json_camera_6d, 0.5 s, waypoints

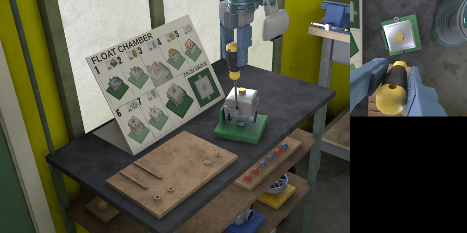R 170 -146 1157, 7 85 52, 61 38 -69, 32. Base. Camera 745, -7 -85 -52
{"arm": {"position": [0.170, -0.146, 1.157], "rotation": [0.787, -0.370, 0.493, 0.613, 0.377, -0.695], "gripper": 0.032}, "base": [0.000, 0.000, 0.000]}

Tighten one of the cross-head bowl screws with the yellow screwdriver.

{"arm": {"position": [0.155, -0.144, 1.158], "rotation": [0.928, 0.137, -0.347, -0.366, 0.509, -0.779], "gripper": 0.000}, "base": [0.000, 0.000, 0.000]}
